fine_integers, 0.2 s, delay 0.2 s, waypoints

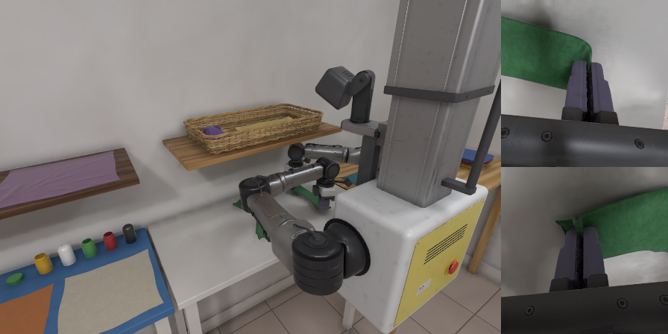R 619 -186 45, 0 0 -100, -90 -44 1, 4. L 402 -160 46, 0 0 -100, -87 49 0, 3. Base. Camera -268 561 664, 79 -45 -41, -51 -86 -4
61888,-18630,4499,26602,-16616,-37,398,40245,-16044,4643,-15814,27138,-25,276,0,0,0

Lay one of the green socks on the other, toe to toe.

62321,-14415,9324,26663,-16590,22,571,40735,-11529,9369,-15838,27124,-71,106,-1,31,-1
